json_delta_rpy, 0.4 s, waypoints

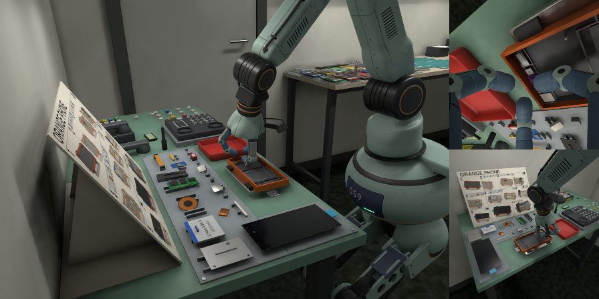R 394 -88 27, 0 -33 -94, 88 45 -16, 23, tips 0 -19 133, 17 10 132, -17 10 132. Base. Camera 739 673 394, -34 -86 -38, -92 38 -4

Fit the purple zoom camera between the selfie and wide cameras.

{"arm": {"position": {"x": -0.1, "y": 0.7, "z": 3.4}, "rotation": {"roll": 1.0, "pitch": -0.1, "yaw": 0.0}, "thumb": {"thumb_x": 0.0, "thumb_y": 0.1, "thumb_z": 0.0}, "index": {"index_x": -0.1, "index_y": -0.4, "index_z": 0.9}, "middle": {"middle_x": 0.3, "middle_y": 0.0, "middle_z": 0.0}}, "base": {"forward": 0.1, "left": -0.2, "turn_left": 0.0}}
